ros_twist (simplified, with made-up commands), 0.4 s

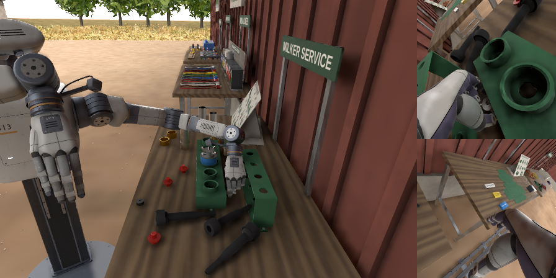R 509 91 329, 0 0 -100, 100 0 0, 96, tips 15 -12 123, 21 106 124, 4 106 125, -13 107 122, -28 104 102. L 376 611 16, 0 0 -100, -83 56 0, 25, tips 15 -19 125, 15 -75 125, 6 -44 74, -10 -41 66, -21 -39 60. Base. Camera 1042 86 641, -76 48 -43, 53 85 1

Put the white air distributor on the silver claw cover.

right_twist: {linear: {x: 0.000, y: 0.000, z: 0.000}, angular: {x: 0.00, y: 0.00, z: 0.00}}
right_gripper: {position: 0.096}
right_thumb: {thumb_x: 0.000, thumb_y: 0.000, thumb_z: 0.000}
right_index: {index_x: 0.000, index_y: 0.000, index_z: 0.000}
right_middle: {middle_x: 0.000, middle_y: 0.000, middle_z: 0.000}
right_ring: {ring_x: 0.000, ring_y: 0.000, ring_z: 0.000}
right_little: {little_x: 0.000, little_y: 0.000, little_z: 0.000}
left_twist: {linear: {x: 0.000, y: 0.000, z: 0.000}, angular: {x: 0.00, y: 0.00, z: 0.00}}
left_gripper: {position: 0.017}
left_thumb: {thumb_x: 0.000, thumb_y: -0.012, thumb_z: 0.000}
left_index: {index_x: 0.001, index_y: 0.011, index_z: 0.000}
left_middle: {middle_x: 0.000, middle_y: 0.000, middle_z: 0.000}
left_ring: {ring_x: 0.000, ring_y: 0.000, ring_z: 0.000}
left_little: {little_x: 0.000, little_y: 0.000, little_z: 0.000}
cmd_vel: {linear: {x: 0.000, y: 0.000}, angular: {z: 0.000}}
